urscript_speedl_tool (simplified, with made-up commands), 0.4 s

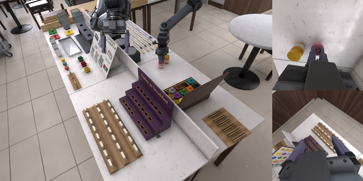R -120 415 633, -5 76 -64, -100 0 8, 94. L 156 854 1112, 0 100 0, -88 0 -48, 16. Base. Camera 922, -5 73 68, 100 6 0

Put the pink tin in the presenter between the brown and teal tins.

right: speedl(in_tool([0.000, 0.000, 0.000, 0.00, 0.00, 0.00]), a=5)
right: rq_move(0)
left: speedl(in_tool([0.013, 0.001, -0.043, 0.00, 0.00, 0.00]), a=5)
left: rq_move(255)
set_base([0.000, 0.000, 0.000])
